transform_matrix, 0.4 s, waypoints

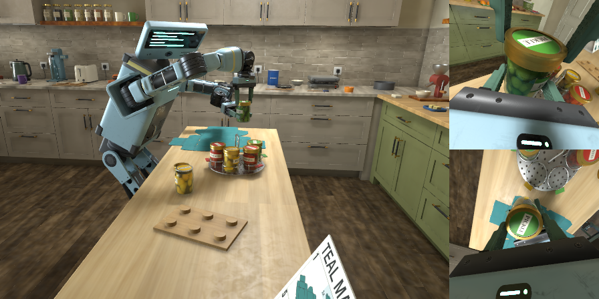R 552 -58 270, 0 0 -100, -71 -71 0, 71. L 558 -62 199, 78 -57 -27, -59 -81 0, 69. Base. Camera 740 -1626 553, -17 93 -32, 98 18 1
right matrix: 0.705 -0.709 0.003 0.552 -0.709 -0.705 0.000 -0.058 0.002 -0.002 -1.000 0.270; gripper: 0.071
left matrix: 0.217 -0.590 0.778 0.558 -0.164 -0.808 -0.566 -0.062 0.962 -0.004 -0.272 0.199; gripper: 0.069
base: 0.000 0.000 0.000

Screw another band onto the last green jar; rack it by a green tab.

right matrix: 0.687 -0.727 0.003 0.550 -0.727 -0.687 0.001 -0.058 0.002 -0.003 -1.000 0.272; gripper: 0.058
left matrix: 0.219 -0.574 0.789 0.557 -0.157 -0.819 -0.552 -0.061 0.963 -0.003 -0.269 0.201; gripper: 0.064
base: 0.001 -0.020 -0.142
